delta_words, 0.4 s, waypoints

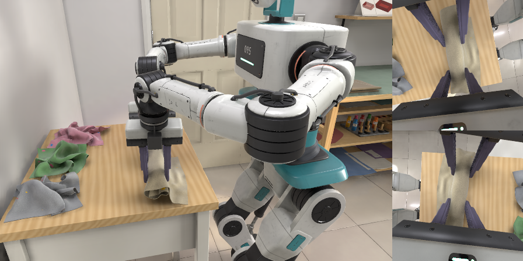R -116 420 737, 6 97 -23, -99 2 -14, 43. L -103 421 638, -4 98 17, 99 2 14, 42. Base. Camera 1270, 0 41 91, 100 0 0

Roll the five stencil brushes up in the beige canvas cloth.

R left 20 up 26 near 5 tipaway 0 close 3 L left 18 up 26 near 4 ccw 1 close 2 B500500500
